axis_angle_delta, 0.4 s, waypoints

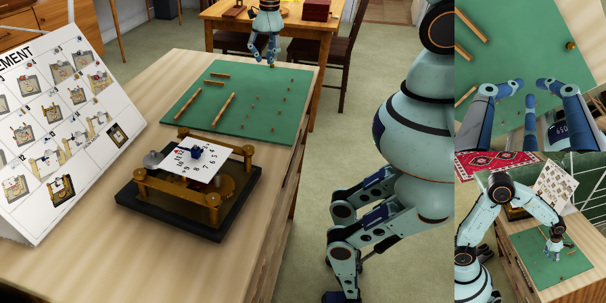R 423 -107 85, 0 1 -100, -94 -35 -1, 24, tips 0 -21 146, 17 10 146, -17 10 147. Base. Camera 219 912 500, 25 -75 -61, -95 -31 -1

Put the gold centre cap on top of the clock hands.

position: -0.2 -10.7 -2.7; rotation: -0.03 0.00 -1.00 8.5; gripper: 2.4; thumb: 0.0 0.1 0.0; index: 0.0 0.0 0.0; middle: 0.0 -0.1 0.0
base: 0.0 0.0 0.0
